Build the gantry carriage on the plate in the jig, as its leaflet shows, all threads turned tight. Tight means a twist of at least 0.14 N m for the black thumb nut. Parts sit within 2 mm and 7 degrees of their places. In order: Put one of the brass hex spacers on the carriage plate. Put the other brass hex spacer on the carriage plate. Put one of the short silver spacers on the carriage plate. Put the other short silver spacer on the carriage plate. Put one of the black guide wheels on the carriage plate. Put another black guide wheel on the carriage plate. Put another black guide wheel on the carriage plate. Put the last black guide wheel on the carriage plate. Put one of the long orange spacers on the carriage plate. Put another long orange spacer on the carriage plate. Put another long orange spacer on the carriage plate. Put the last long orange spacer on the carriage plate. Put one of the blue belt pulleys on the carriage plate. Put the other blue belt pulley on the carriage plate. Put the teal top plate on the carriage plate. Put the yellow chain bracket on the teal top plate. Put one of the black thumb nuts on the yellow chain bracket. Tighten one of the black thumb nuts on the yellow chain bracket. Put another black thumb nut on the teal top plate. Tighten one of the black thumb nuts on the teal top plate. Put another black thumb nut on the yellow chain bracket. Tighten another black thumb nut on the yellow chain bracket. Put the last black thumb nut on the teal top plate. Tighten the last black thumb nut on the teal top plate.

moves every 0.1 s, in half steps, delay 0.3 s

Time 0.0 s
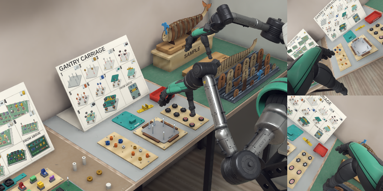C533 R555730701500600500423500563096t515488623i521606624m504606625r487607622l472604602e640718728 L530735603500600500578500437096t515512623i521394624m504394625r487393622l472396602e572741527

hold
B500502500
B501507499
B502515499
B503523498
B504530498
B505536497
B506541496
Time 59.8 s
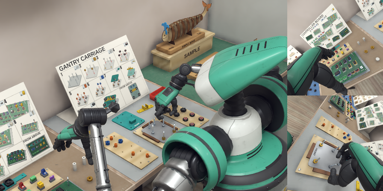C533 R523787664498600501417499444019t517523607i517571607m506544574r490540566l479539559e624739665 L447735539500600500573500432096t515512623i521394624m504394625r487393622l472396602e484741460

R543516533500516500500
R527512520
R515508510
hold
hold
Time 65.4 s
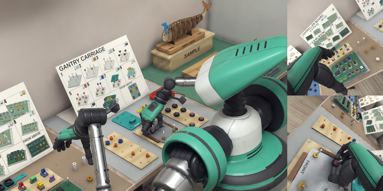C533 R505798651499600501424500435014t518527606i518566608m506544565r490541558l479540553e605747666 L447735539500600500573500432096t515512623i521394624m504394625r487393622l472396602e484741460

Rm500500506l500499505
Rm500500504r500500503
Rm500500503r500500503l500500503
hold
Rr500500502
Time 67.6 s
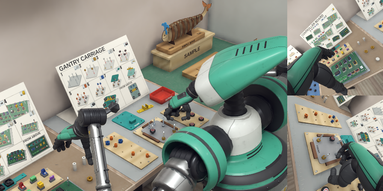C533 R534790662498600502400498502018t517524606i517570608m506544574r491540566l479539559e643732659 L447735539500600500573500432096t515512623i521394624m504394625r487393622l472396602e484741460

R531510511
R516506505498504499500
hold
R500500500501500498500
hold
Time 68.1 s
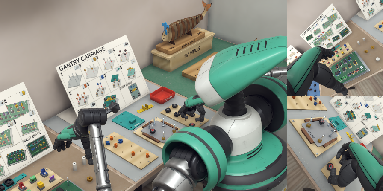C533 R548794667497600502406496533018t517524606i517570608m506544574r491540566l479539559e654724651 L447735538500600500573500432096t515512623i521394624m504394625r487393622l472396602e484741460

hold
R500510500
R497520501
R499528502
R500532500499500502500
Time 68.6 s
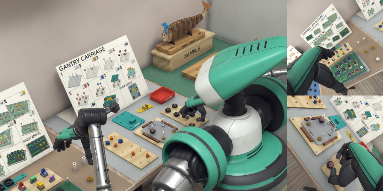C533 R549794667498600502406497534018t517524606i517570608m506544574r491540566l479539559e654724651 L447735539500600500573500432096t515512623i521394624m504394625r487393622l472396602e484741460

R500528500
R500518500
R501508498
hold
R500504500t500499500
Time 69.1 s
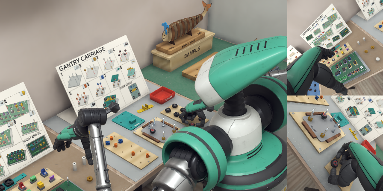C533 R549801667497600502406497533018t517524606i517570608m506544574r491540566l479539559e653726652 L447735539500600500573500432096t515512623i521394624m504394625r487393622l472396602e484741460

Rt501502500i500497500
Rt501507500i501492500
Rt501505501i500499500
Rt500503500i500498499m500500499r500500499l500501499
Ri500498499m500500497r500500497l501500497
Rl501500497
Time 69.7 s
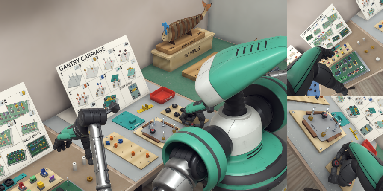C533 R548802667497600502406497533012t517527606i517565607m506544574r491540566l479539559e652726652 L447735538500600500573500432096t515512623i521394624m504394625r487393622l472396602e484741460

Rt501502500m500500497r500500497l501500497
Rt501503500i500498500m500500497r499500497
Rm500500497l500501498
R502500501i501497500m500500497r500501498
R502490501m500500497r500501498l500501499
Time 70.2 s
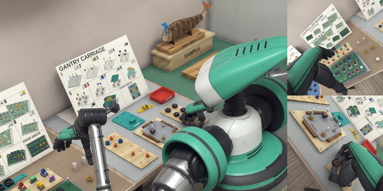C533 R548802667497600502406497533011t517529605i518565607m506544570r491540562l479539556e652726652 L447735538500600500573500432096t515512623i521394624m504394625r487393622l472396602e484741460

R500476500t501503499l500501499
R495454497
R488440490t500502500i500497499r500501499
R469438475499500497500m500500501r500501500
R451444458r500500501l500500501
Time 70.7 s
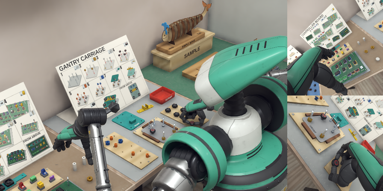C533 R548799667497600502406497533010t518529606i518565608m506544566r490541559l479541553e653725652 L447735539500600500573500432096t515512623i521394624m504394625r487393622l472396602e484741460

R436462449m500500502
R428482441e427542543
R427494440499500497500e414542544
R428500441
R435504446
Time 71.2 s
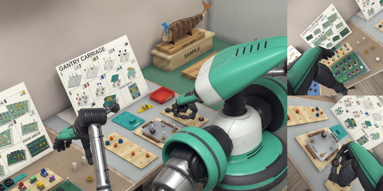C533 R537785657498600501406498534010t517529607i518565608m506544567r490541560l478541554e647729656 L447735539500600500573500432096t515512623i521394624m504394625r487393622l472396602e484741460

R446506455
R461510468
R476512478
R490508489
hold
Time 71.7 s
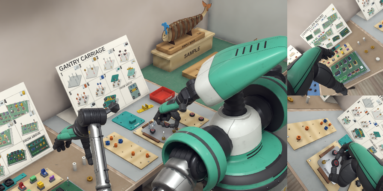C533 R519786643500600501406499534011t517529607i518565608m506544568r490541560l478541554e624740665 L447735539500600500573500432096t515512623i521394624m504394625r487393622l472396602e484741460

hold
R500506500
R499516502
R499530502
R500538500
R500540500
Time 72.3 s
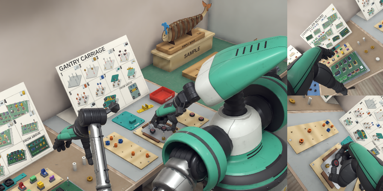C533 R517788641500600501406499534011t517529607i518565608m506544568r490541560l478541554e620742665 L447735539500600500573500432096t515512623i521394624m504394625r487393622l472396602e484741460

R502532501i500498499
R502518501t500501500i500499500
R500506500t500499500i500501500
Rt500498500i500501500
Rt500498500i500502500
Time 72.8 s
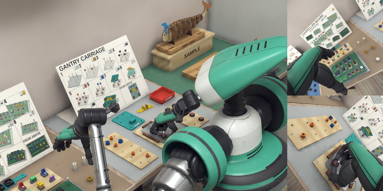C533 R517797641500600501406499533011t517529607i518564608m506544568r490541560l478541554e620746664 L447735539500600500573500432096t515512623i521394624m504394625r487393622l472396602e484741460

Rt500497501i500503500
Rt499496500i499504500
Rm500500503r500500502l500499502
Rt500499499m500500505r500500503l501498503
Rm500500505r500501503l501499504
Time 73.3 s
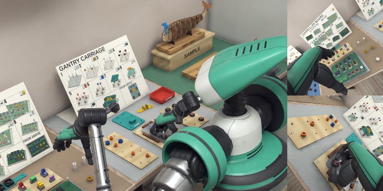C533 R517798641500600501406499534014t517526607i518567608m506544568r490541560l478541554e620746664 L447735539500600500573500432096t515512623i521394624m504394625r487393622l472396602e484741460

Rr500500502l501499503
Rr500500502l500500502
Rm500500501
Rr500499501l500500501
Rr500499501
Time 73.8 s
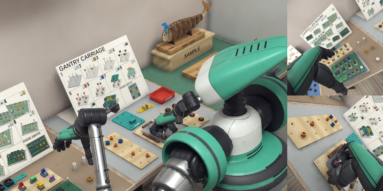C533 R517798641500600501406499534018t517524606i517570608m506544573r490541564l479539559e620746664 L447735539500600500573500432096t515512623i521394624m504394625r487393622l472396602e484741460

R500496500
R500482500r500500501
R502464501
R508450505
R521446516
R543466537
R565490554
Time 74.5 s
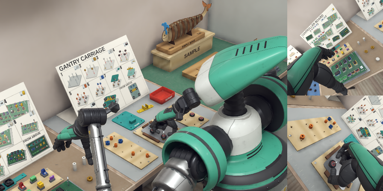C533 R517793642499600501406499534018t517524606i517570608m506544574r490541566l479539560e620745665 L447735539500600500573500432096t515512623i521394624m504394625r487393622l472396602e484741460

R576506564
R577510565499498502500
R576514564
R573514564502500501500
R573516564
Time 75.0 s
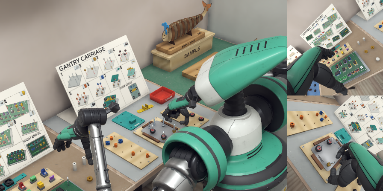C533 R532788654499600501406499533018t517524606i517570608m506544574r490541566l479539560e637735661 L447735539500600500573500432096t515512623i521394624m504394625r487393622l472396602e484741460

R572516561
R565514554499500502500e537472465
R553512547
R538510534
R525508521
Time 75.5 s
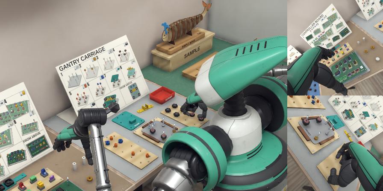C533 R552792671498600502406498533018t517524606i517570608m506544574r490541566l479539560e655722650 L447735539500600500573500432096t515512623i521394624m504394625r487393622l472396602e484741460

R512504510
hold
hold
hold
R500510500
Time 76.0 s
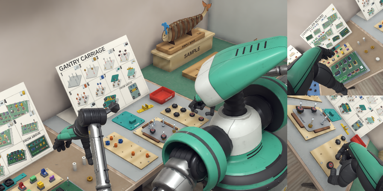C533 R560794678497600501406497533018t517524606i517570608m506544574r490541566l479539560e660719645 L447735539500600500573500432096t515512623i521394624m504394625r487393622l472396602e484741460

R500522500
R500530500502502501500
R500532500
R500526500
R500518500
R500508500
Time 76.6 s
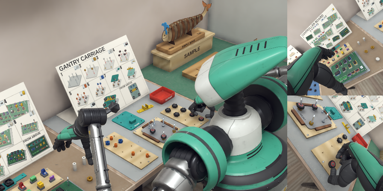C533 R560798678497600502406497533018t517524606i517570608m506544574r490541566l479539560e659720646 L447735539500600500573500432096t515512623i521394624m504394625r487393622l472396602e484741460

hold
R500504500t500502500i500497500
Rt501508500i501495500
Rt501510500
Rt500504500i500495500
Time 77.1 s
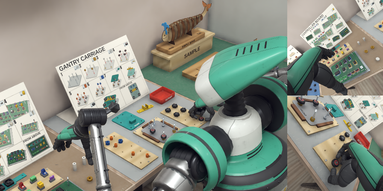C533 R560802678497600502406496534018t517524606i517570608m506544574r490541566l479539560e658721647 L447735538500600500573500432096t515512623i521394624m504394625r487393622l472396602e484741460

Rt500496500i500499500
Rt500497500i500497499m500500499r500500499l500500499
Rt500499500m500500497r500500497l501500497
Rt500502500
Rt500503500i500497500m500500497r500500497l501500497
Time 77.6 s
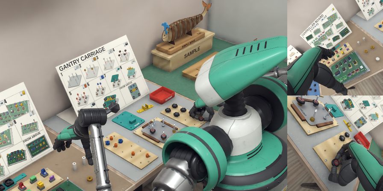C533 R559802678497600502406496534012t517528606i518565607m506544574r490541566l479539560e658721647 L447735538500600500573500432096t515512623i521394624m504394625r487393622l472396602e484741460

Rm500500497r500500497l500500497
Rm500500497
R500500500i501496499m500500497r500500497l500501498
R500490500
R498478499t501502499m500501498r499501498l500501499
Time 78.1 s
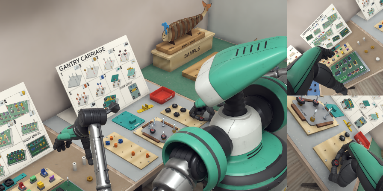C533 R559802678497600502406496534010t517529606i518564607m506544569r491540561l479539555e658721647 L447735538500600500573500432096t515512623i521394624m504394625r487393622l472396602e484741460

R481468492500506500500
R459464485498514499500
R438466479499530497500
R424472474499546497500
R415474473501552498500
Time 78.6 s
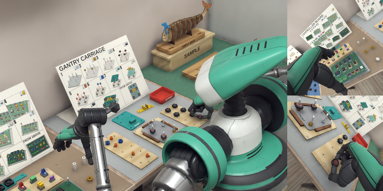C533 R557797677497600502407497537010t518530606i518564608m506545566r490541559l479540553e658721647 L447735539500600500573500432096t515512623i521394624m504394625r487393622l472396602e484741460

R413474472500554500500
R414476470500556500500e386556555
R418478473500554500500
R426484474498544499500
R439492477498532499500
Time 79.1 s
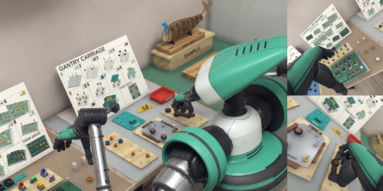C533 R536790670499600501431499572010t518530606i518564608m506545566r490541559l478540553e641733659 L447735539500600500573500432096t515512623i521394624m504394625r487393622l472396602e484741460

R456498483501518498500
R472502489501508498500
R487504494
hold
R500500500
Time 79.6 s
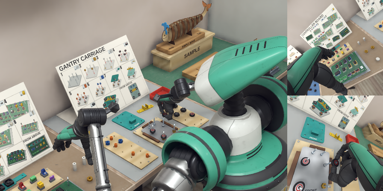C533 R519787664500600501456499590010t518530606i518564608m506545566r490541558l478540553e613743666 L447735539500600500573500432096t515512623i521394624m504394625r487393622l472396602e484741460

hold
R500500500
R502506501
R503516502
R502530501
R502540501499500502500
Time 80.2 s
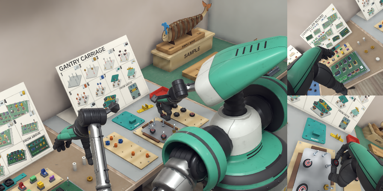C533 R518788664500600501457499590010t518530606i518564608m506545566r490541558l478540553e610744666 L447735539500600500573500432096t515512623i521394624m504394625r487393622l472396602e484741460

R502540501
R500534500t499501500i500497499
R500518500t500501500i500499500
Rt500499500i500501500
Rt500498500i500501500
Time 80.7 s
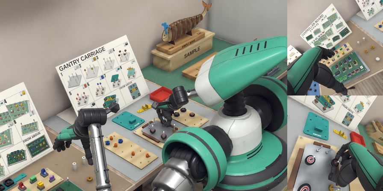C533 R518797664500600500457500590010t518530606i518564608m506545566r490541558l478540553e612747665 L447735538500600500573500432096t515512623i521394624m504394625r487393622l472396602e484741460

R500500500t500498500i500502500
Rt500497500i500502500
Rt499496500i499505500m500500501r500500501l500500501
Rm500499504r500498503l500499503
Rm500499505l500499504
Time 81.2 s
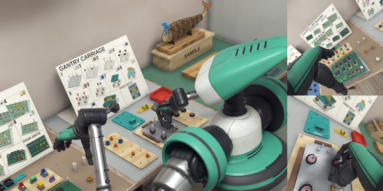C533 R518798664500600500457500590013t518527606i518566608m506545566r490541558l478540553e612748665 L447735539500600500573500432096t515512623i521394624m504394625r487393622l472396602e484741460

Rm500500505r500498503l501499504
Rm500500504r500500502
Rm500500503r500500502
Rr500500502l500500501
Rr500500502l500500501
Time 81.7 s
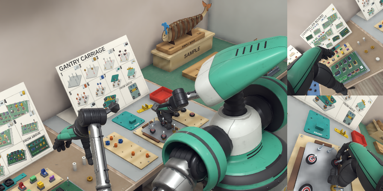C533 R518798664500600500457500590019t517524606i517571608m506544572r490539562l478539558e612748665 L447735539500600500573500432096t515512623i521394624m504394625r487393622l472396602e484741460

hold
R500496500r500501501
R500482500r500501501e499486504
R502464501500498500500
R513454509500492500500
R525454516500484500500
R528472519500466500500
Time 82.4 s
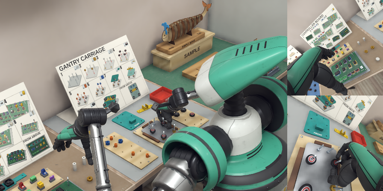C533 R518797664500600500457499590019t517524606i517571608m506544574r490540565l478539559e612746665 L447735539500600500573500432096t515512623i521394624m504394625r487393622l472396602e484741460

R527492520500448500500
R526502519500438500500
R525504516500436500500
R523504515500438500500
R523504515499438502500
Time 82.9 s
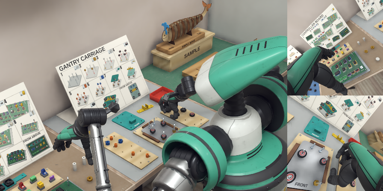C533 R524788668500600501436499577019t517524606i517571608m506544574r490540566l478539559e624739665 L447735539500600500573500432096t515512623i521394624m504394625r487393622l472396602e484741460

R522504517499438502500
R522504517499438502500
R522504517499438502500
R524504518502436501500
R522506517502436501500
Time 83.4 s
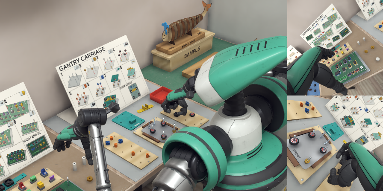C533 R530789672499600501404499528019t517524606i517571608m506544574r490540566l478539559e638733661 L447735538500600500573500432096t515512623i521394624m504394625r487393622l472396602e484741460

R522506514499436502500
R522504514497436501500
R522504514500436500500e467508514
R522504517500436500500
R522504517500438500500
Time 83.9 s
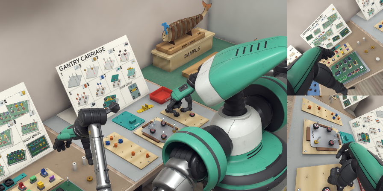C533 R536791677498600501405498470019t517524606i517571608m506544574r490540566l478539559e638734661 L447735539500600500573500432096t515512623i521394624m504394625r487393622l472396602e484741460

R522506514500438500500
R523506515500438500500
R524506518500436500500
R524506518501440498500
R526508519501456498500
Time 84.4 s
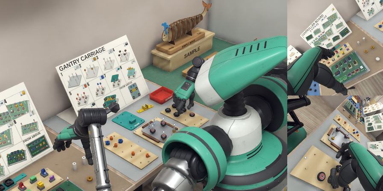C533 R542792681498600499437498422019t517524606i517571608m506544574r490540566l478539559e628737664 L447735539500600500573500432096t515512623i521394624m504394625r487393622l472396602e484741460

R525510516501474498500
R517506511
hold
hold
hold
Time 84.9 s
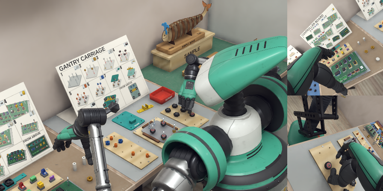C533 R549794686498600498478498403019t517524606i517571608m506544574r490540566l478539559e619740666 L447735539500600500573500432096t515512623i521394624m504394625r487393622l472396602e484741460

R498510499
R499522497
R499530497
R501532498
R500526500
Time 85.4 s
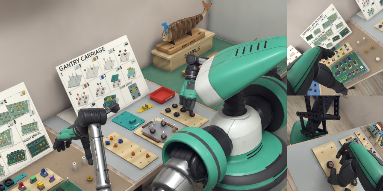C533 R550795686499600499479498402019t517524606i517571608m506544574r490540566l478539559e619740666 L447735539500600500573500432096t515512623i521394624m504394625r487393622l472396602e484741460

R500518500e494500501
R500510500e496496502
hold
R502504501498498499500
Rt500502500i500497500
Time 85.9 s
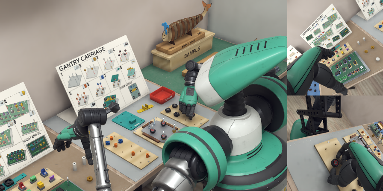C533 R549802686499600498479498402019t517524606i517570608m506544574r490540566l478539559e618742666 L447735539500600500573500432096t515512623i521394624m504394625r487393622l472396602e484741460

R502504501500500500500t500508500i501492500
Rt500504501i500499500
R501504498t500503500i500498499m500500498r500501498l501500499
Rt500501499i500499499m500500497r500500497l501500497
Rm500500497r500500497
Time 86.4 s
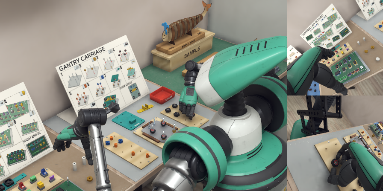C533 R549802686499600498479498402015t517526606i517567607m506544574r490540566l478539559e618742666 L447735538500600500573500432096t515512623i521394624m504394625r487393622l472396602e484741460

Rt500502500i500498500m500500497r500500497l500500497
Rt501502500i500498500m500500497r500500497
Rm500500497r500500497l500501498
R500500500t501502500i500498500m500500497r500501498
R500490500i500497500m500500497r500501498l500501498
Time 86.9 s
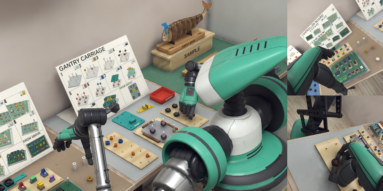C533 R549803686499600498479498402011t517529605i518566606m506544570r490540562l479539556e618742666 L447735538500600500573500432096t515512623i521394624m504394625r487393622l472396602e484741460

R498476496t500502500
R487464480i500498499r500501499
R474460459m500500501r500501500l500500501
R461462439t500501500m500500502r500500501
R451466425501500498500
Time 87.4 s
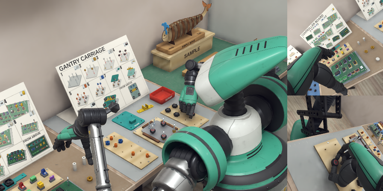C533 R549800686499600498479498402010t518529606i518565607m506544566r490541559l478540553e618741666 L447735539500600500573500432096t515512623i521394624m504394625r487393622l472396602e484741460

R445470419503500499500
R444472421e481494504
R451478428
R458484437500500500500
R470494452
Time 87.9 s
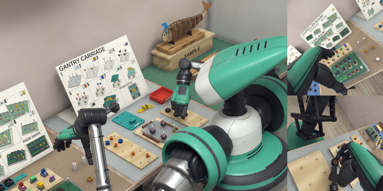C533 R538791669500600500479500402010t517529606i518565607m506544567r490541560l478540554e617740666 L447735539500600500573500432096t515512623i521394624m504394625r487393622l472396602e484741460

R480500468
R491502485
hold
hold
hold
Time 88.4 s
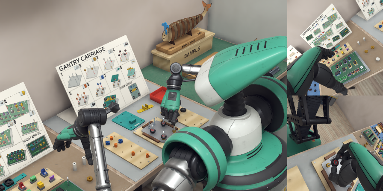C533 R528787654500600500479500402010t517529606i518565607m506544567r490541560l478540554e611740667 L447735539500600500573500432096t515512623i521394624m504394625r487393622l472396602e484741460

R499508502
R497516501
R497530501
R500538500
R501540498
